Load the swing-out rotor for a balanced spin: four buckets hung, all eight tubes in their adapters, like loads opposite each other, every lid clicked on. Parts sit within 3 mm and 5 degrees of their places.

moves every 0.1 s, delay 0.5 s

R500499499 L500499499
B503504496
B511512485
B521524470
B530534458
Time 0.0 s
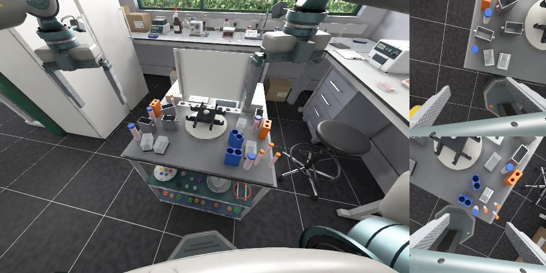C549 R551564337500600500599500514128e630511310 L412574349500600500599500515128e360519282

B536541451
B539543448
B538541448
B533536454
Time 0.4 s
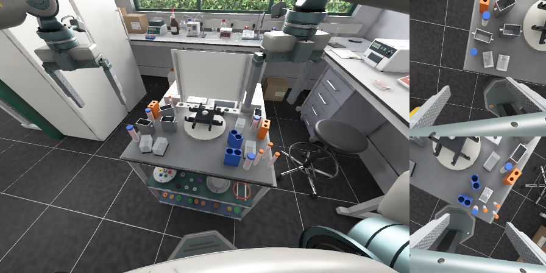C548 R550564337500600500599500514128e629511313 L411573349500600500599500515128e359519281

B524527465
B514515480
hold
hold
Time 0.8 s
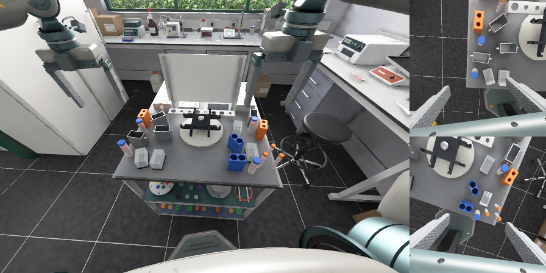C549 R551564337500600500599500514128e632511312 L412574349500600500599500515128e362519278

hold
hold
hold
hold
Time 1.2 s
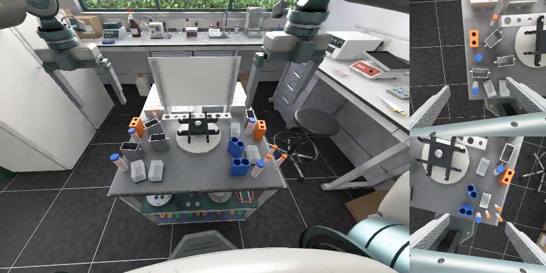C549 R551564336500600500599500514128e632511309 L412574348500600499599500515128e361519280

hold
hold
hold
hold
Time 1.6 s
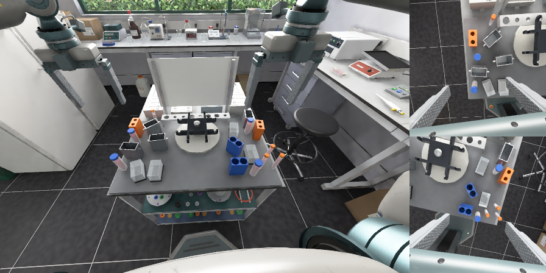C549 R550564337500600500599500514128e630511311 L412574349500600500599500515128e360519282

hold
hold
L506502501500499500488
L513504503500498500500
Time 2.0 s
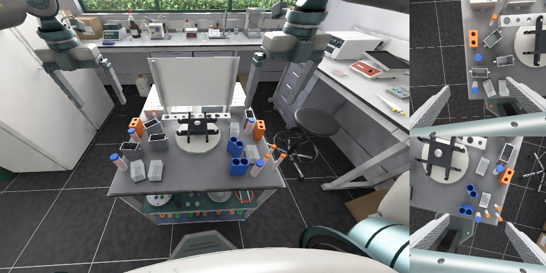C549 R551564337500600500599500514128e630511310 L412574348500600500599500515128e360519282

L525508508500494500500
L534512512500490500500
L540515515500484500500
L543516515501480500500e527497528
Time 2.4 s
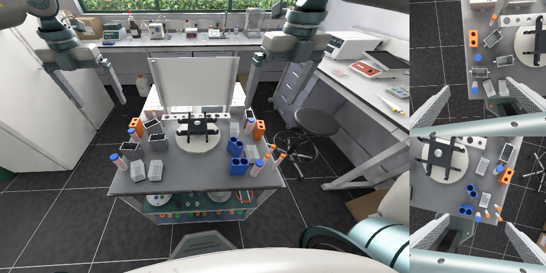C549 R551564337500600500599500514128e630511310 L412574349500600500599500515126e360519282

L543517515501477500500e529496528
L543516515501476500500
L543516515500476500500
L543516515501477499500
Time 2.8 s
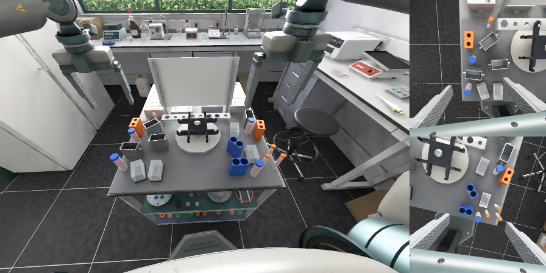C549 R551564337500600500599500514128e630511311 L418576351500600499598500521116e364519287

L543517515501477499500
L542517515501476499500
L542517515500476500500e537501525
L542516515500476500500
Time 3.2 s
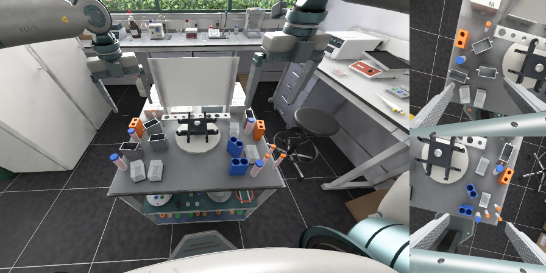C549 R550564337500600500599500514128e630511310 L434583358500600500588501548116e373518296

L543516515501477500500
L543516515501477500500
L542516515501477499500
L542517515501476499500
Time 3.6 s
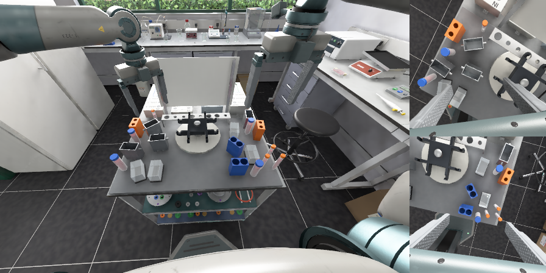C549 R550564337500600500599500514128e630511310 L449589363500600500571500570116e384518305

L541518514501476499500
L541520514501477500500e543509517
L540522514501477500500e544511516
L538524513501477500500e543513515
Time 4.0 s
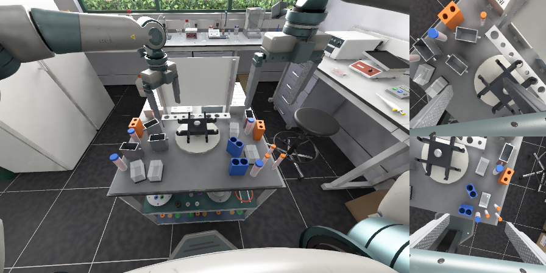C549 R550564336500600500599500514128e630511310 L462594368499600499552501585116e397519314

L533528512501479500500
L526530509501483500500
L518528506501488499500
L511524503501493499500
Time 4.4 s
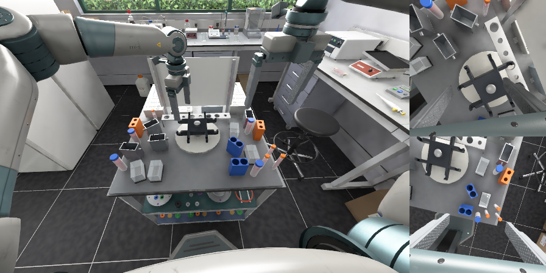C549 R550564336500600500599500514128e630511310 L478602374500600499523501597116e411522320

L505519501
L502514500
L500509499
L499504499500500500500
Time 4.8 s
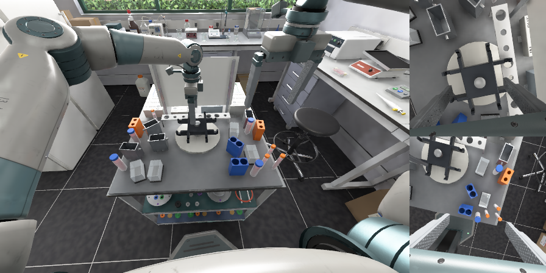C549 R550564336500600500599500514128e629511310 L489611379499600500499500600116e424526325

hold
hold
hold
hold
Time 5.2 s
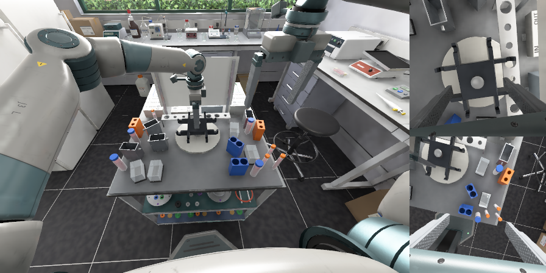C549 R550564336500600500599500514128e630511310 L491618380500600500495500600116e427531326

hold
L499497498
L498497497
hold
hold
L499499499
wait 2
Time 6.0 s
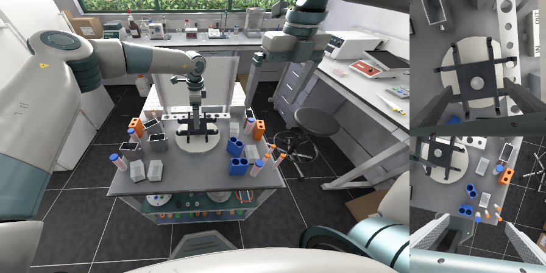C549 R550564336500600500599500514128e630511310 L491619380500600500495500600116e427532326

L500504499
L500509499
L500518499
L500524499
L499527499
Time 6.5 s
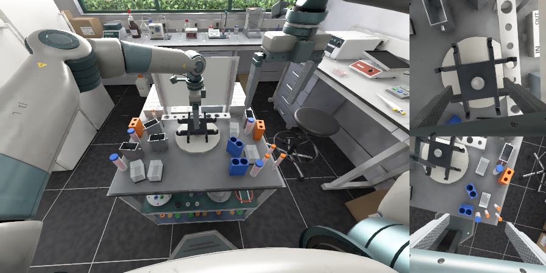C549 R550564336500600500599500514128e630511310 L491618379500600500495500600116e426531326

L499525499
L499519499
L500513498
L499506498
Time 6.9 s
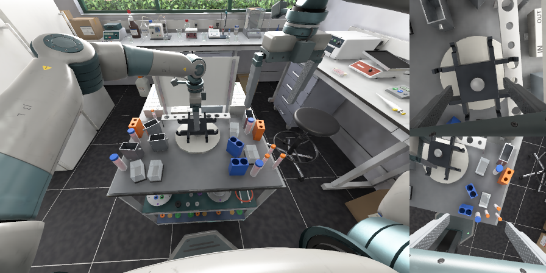C549 R550564336500600500599500514128e630511310 L491622380500600500495500600116e427533327

L499502498
hold
hold
L499499499500499500460
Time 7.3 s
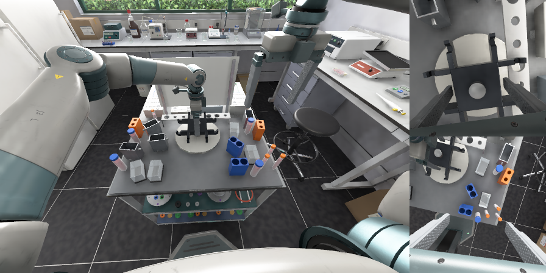C549 R550564336500600500599500514128e630511310 L491630379500600500495500600116e427538328

L499499499500499500460
L499499499500500500460
L499499499500500500490
L499499499500500500490
L500496497500500500490
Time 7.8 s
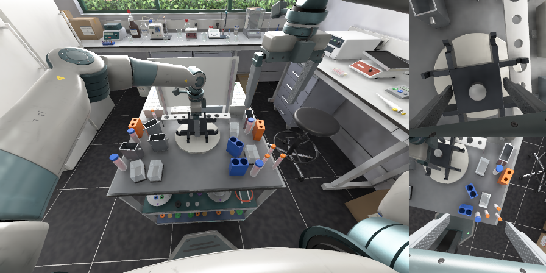C549 R550564336500600500599500514128e630511310 L491632379500600500495500600116e427539328

L500493495
L501492491
L502492487
L503492483
L504492481e499492498
L504492481
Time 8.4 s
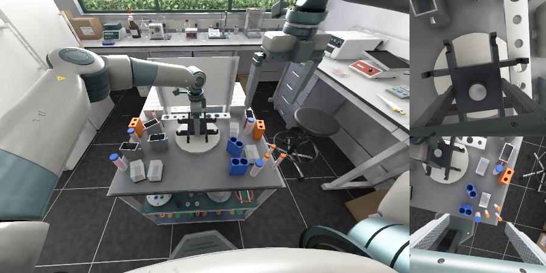C549 R550564336500600500599500514128e630511310 L491632379500600500494500600102e427539328

L504492483
L504492484
L503492484
L503492485
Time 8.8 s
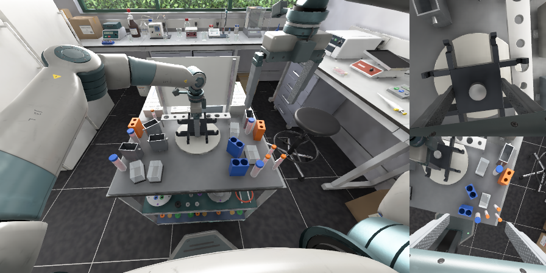C549 R550564336500600500599500514128e630511309 L491632377500600500494500600102e426538326

L503493486
L502496491
L501499496
hold
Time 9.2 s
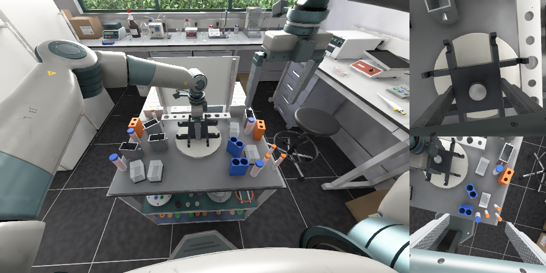C549 R550564336500600500599500514128e630511309 L492632372500600500494500600102e425536326

hold
hold
L500500498500500499514
hold
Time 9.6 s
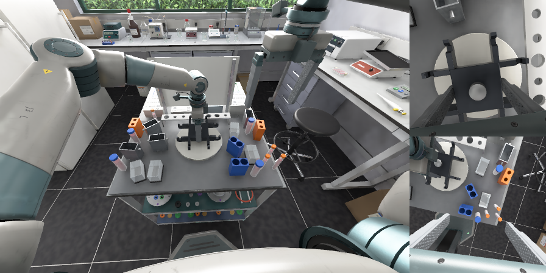C549 R550564336500600500599500514128e630511309 L493632368500600500494500600102e425535326

hold
hold
L499498499
L499492499
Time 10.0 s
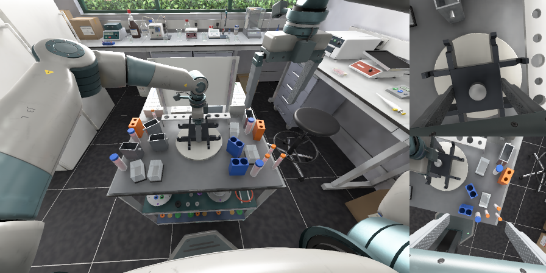C549 R550564336500600500599500514128e630511310 L493632369500600500494500600102e425535327

L499485499
L497473499
L493463498501499500500
L478459494500498500500
L462462490500497500500
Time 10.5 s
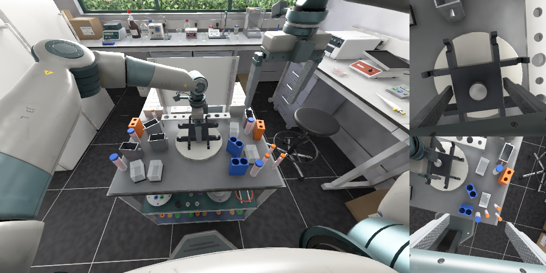C549 R550564336500600500599500514128e630511310 L493632369500600500494500600116e424535327

L447474487500497500500e454480483
L439485486500497500500
L436496485500497500500
L436502485499497500500
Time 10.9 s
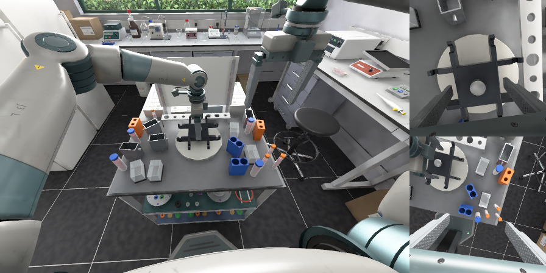C549 R550564336500600500599500514128e629511310 L493625369500600500494500600116e423531326

L438506485499497500500
L442508486499496500500e455503477
L449509487
L457510489500498500500
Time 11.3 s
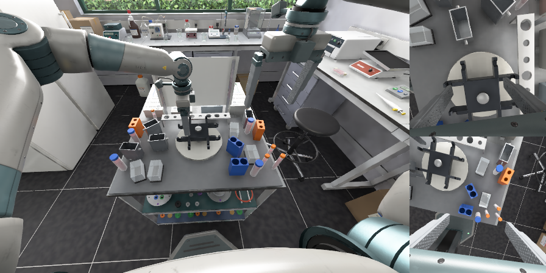C549 R550564336500600500599500514128e629511310 L480615366500600501491499600116e408524320

L468512492
L478513494500499501500
L487513496500499501500
L494511498
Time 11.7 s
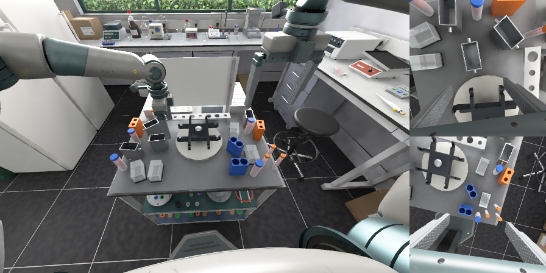C549 R551564336500600500599500514128e630511310 L457617361501600500487500599116e391524312

L498508498
hold
hold
hold
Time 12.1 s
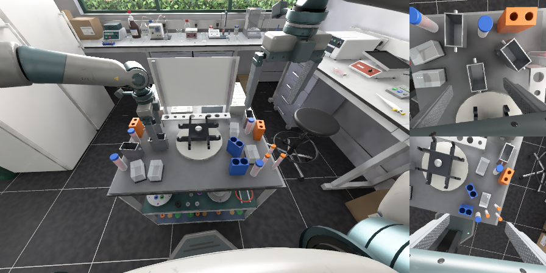C549 R551564337500600500599500514128e630511310 L445620358501600500485500599116e382526307

hold
hold
hold
L500499499
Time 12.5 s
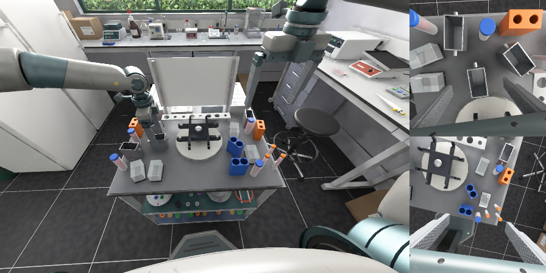C549 R550564337500600500599500514128e630511310 L443624358500600500484500599116e381528306

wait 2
L500504500500500500460
L500510500500500500460
L499517500500500500460
L499521499500500500485
L499519499
L500515499
L500508499
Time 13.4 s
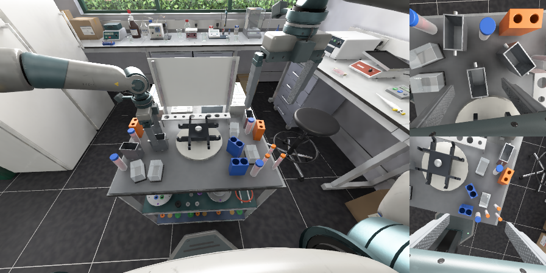C549 R550564337500600500599500514128e630511310 L443625358500600500484500599092e381528307

hold
hold
hold
R500499499500500500460 L499499499500500500460
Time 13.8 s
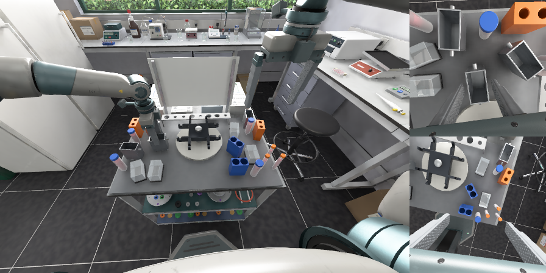C549 R550564337500600500599500514128e630511310 L443631358500600500484500599062e381532308

R500499499500500500460 L499499499500500500460
R500499498500500500460 L499499499500500500460
R499499498500500500464 L500499499500500500490
L500499499500500500490
L500499499500500500490
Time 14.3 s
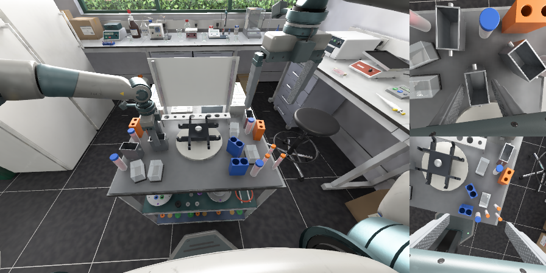C549 R550564336500600500599500514128e630511310 L443633358500600500484500599062e381533309

hold
hold
R500500500 L500498499
R501501505 L500493499
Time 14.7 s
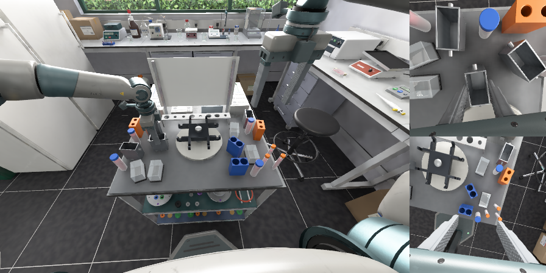C549 R551564336500600500599500514086e630511310 L443633358500600500485500599043e381533308

R503504511 L500484499
R506509523500501500500 L500469499e499484495
R508514533500502500500 L500455499e500475493
R511518545501504500500 L502442499e501469491
R512521553501505500500 L506436497e504467491
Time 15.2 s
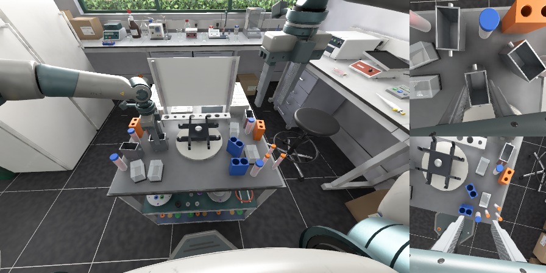C549 R550564336500600500599500514062e630511310 L443633358500600500484500599043e381533309

R514522558501506500500 L520439494500502500500e512469496
R514523560501506499500 L536447490500503499500e521472503
R514523560501506499500 L552461487500503499500e531477511
R514524560501506499500 L561473484500503498500e537482515
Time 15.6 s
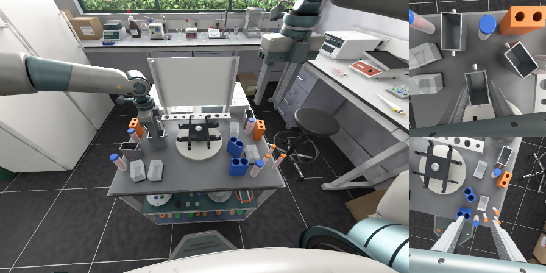C549 R552567343500600499599500514062e630514312 L443625358500600500485500599043e381528307

R515525560501506500500 L566483483500503498500e542488519
R514525559502506500500 L567490482500504498500e545492520
R513528557502506500500 L566496483500504498500e547495520
R512533554502506499500 L563502483500503498500e547498519
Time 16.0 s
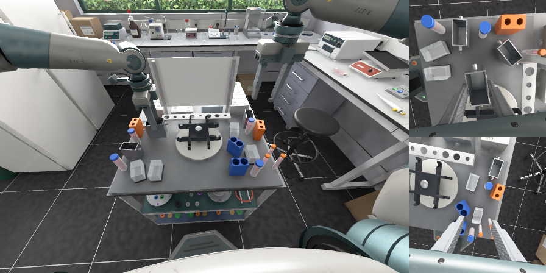C549 R556573360499600499600501508062e627519317 L447607357501600500485500599043e384517305

R510541548502506499500 L554510485500503498500
R508547540502505499500 L544516488
R504553526 L529520491
R502556513 L517521494500501499500
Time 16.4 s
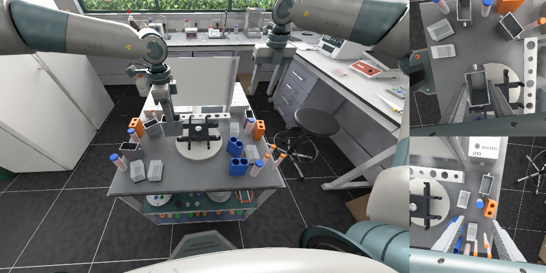C549 R561583383499600498600501500062e621524323 L470598352502600500490500599043e397511310

R500552504501501500500e497524506 L507518496
R499545500 L502514497
R499535499 L500508498
R498527498
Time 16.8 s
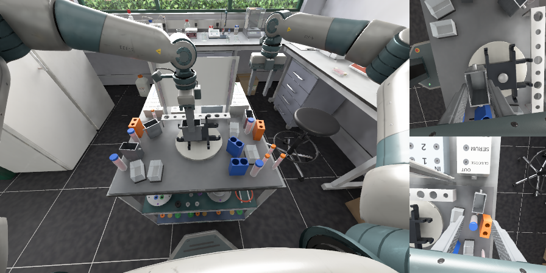C549 R565596400500600499600500493062e613530330 L490601347503600500493500600043e411511316

R499520498 L499500499
R499514498
R499508499
R499503499
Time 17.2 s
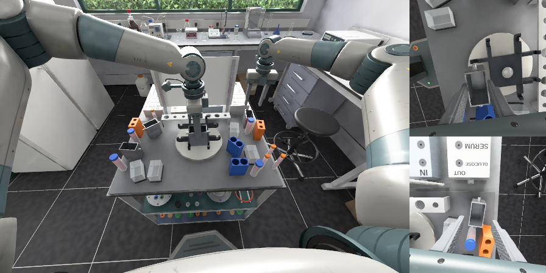C549 R566612404500600499600500492062e612539333 L494607346504600500494500600043e415515318

hold
hold
hold
hold
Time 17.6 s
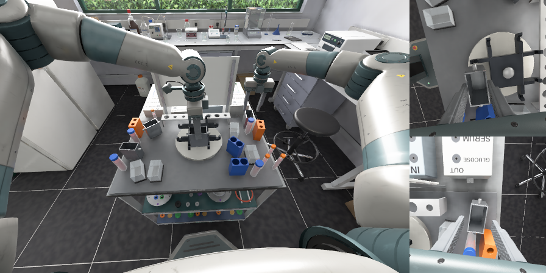C549 R565623404500600500600500492062e613543333 L495608346504600500494500600043e415515319

R499498498
R499497497
L498499498
hold
hold
L499498499
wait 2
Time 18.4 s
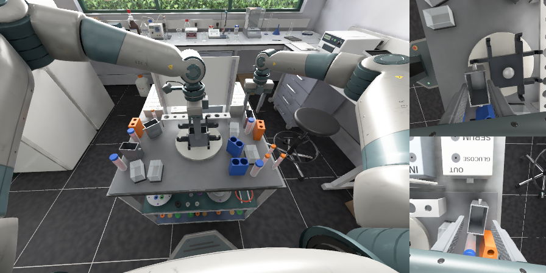C549 R565624404500600500600500492062e613543333 L495608346504600500494500600043e415515319

R498503499 L499501499
R498508499 L499505499
R498515499 L498506498
R499521499 L496504498
R499520499501499500500 L498504499500500501500
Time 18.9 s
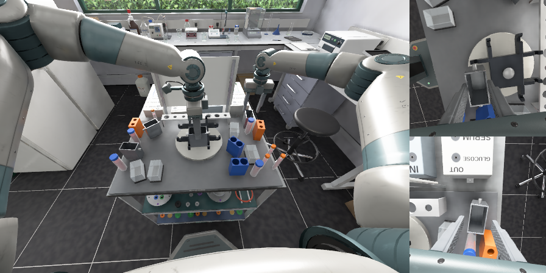C549 R565623403500600500600500492062e613543333 L494608346504600500494500600043e415515319

R499516499 L500507499500500504500
R499509499 L502515499
L502524498
L501530498e509517508
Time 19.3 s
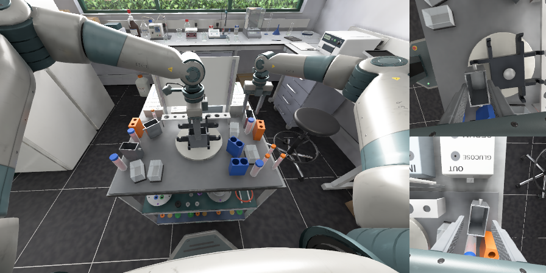C549 R565627403500600500600500492062e613544333 L494610346504600500494500600043e415516319

L499533498
R499498498 L499529499
L499524499
L500516499
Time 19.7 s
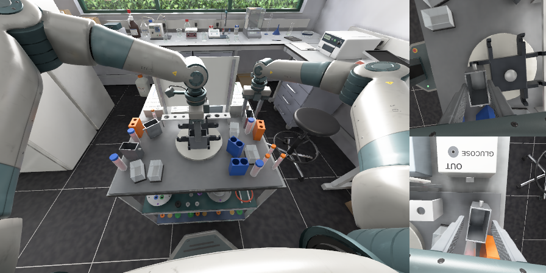C549 R565632404500600500600500493062e612548334 L494614346501600500494500600043e417517320

L500510498
L499505499
hold
hold
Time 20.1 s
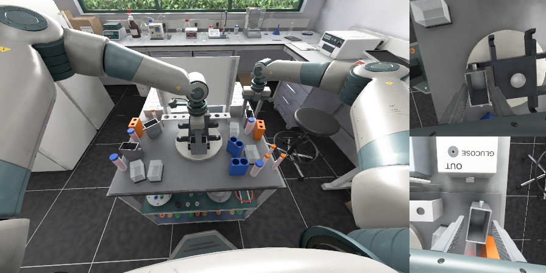C549 R565633404500600500600500493062e612548334 L495625346500600500494500600043e419523322

hold
hold
R499499499500500500460 L499500499500500500512
R499499499500500500460
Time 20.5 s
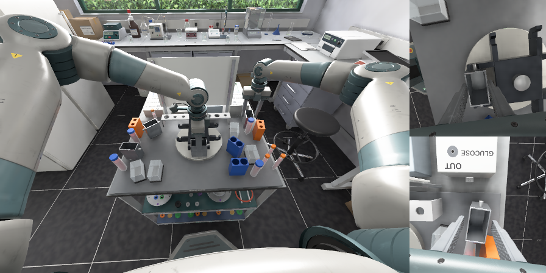C549 R565633404500600500600500493062e613548334 L495629346500600500494500600043e420526324

R499499499500500500460
R499498499500500499490
R499496499500500499490 L499497498
R499490499500500500490 L499490498
R499481499 L498480498
R499467498 L495466498
